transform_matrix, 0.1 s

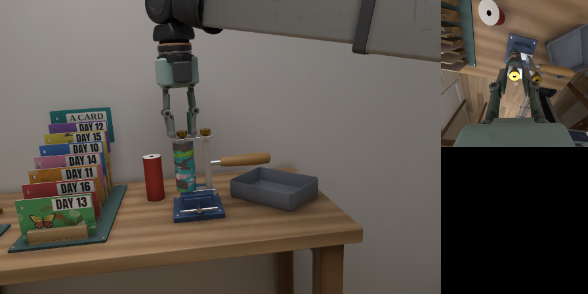R 706 640 174, 0 0 -100, 26 -97 0, 30. Camera 10 642 299, 97 -11 -24, -12 -99 -6
matrix: 0.966 0.257 0.001 0.706 0.257 -0.966 0.003 0.640 0.002 -0.003 -1.000 0.174; gripper: 0.030

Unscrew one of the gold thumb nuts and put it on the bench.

matrix: 0.930 -0.368 0.002 0.706 -0.368 -0.930 0.002 0.640 0.002 -0.003 -1.000 0.173
